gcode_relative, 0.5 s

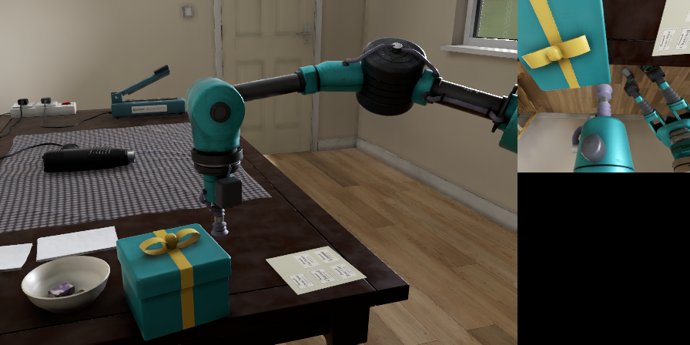R 541 23 137, 0 -1 -100, -49 -87 1, 40. Camera 191 562 441, 44 -84 -32, -88 -47 -1

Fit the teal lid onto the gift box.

G91 G1 X-42.2 Y-19.1 Z26.3
